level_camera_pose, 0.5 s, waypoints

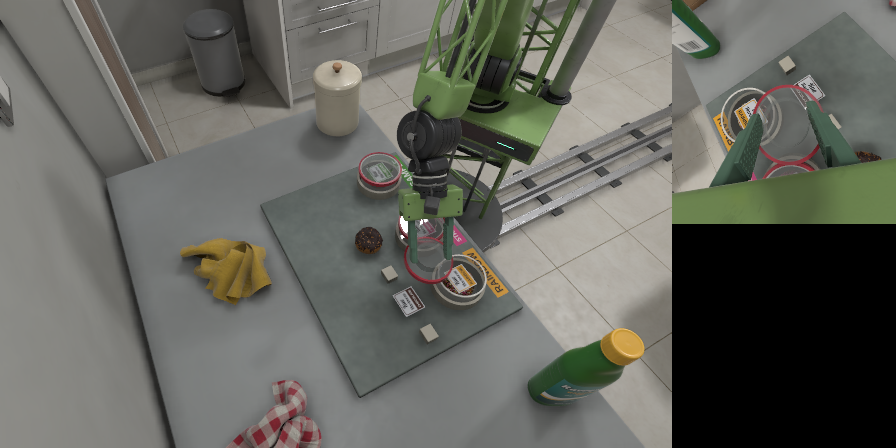R 183 725 426, 7 78 -62, -99 0 -12, 57. Camera 834, 0 82 57, 100 0 0
R546681356507578438401500488057

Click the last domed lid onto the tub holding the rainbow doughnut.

R563683352513577438402500480056
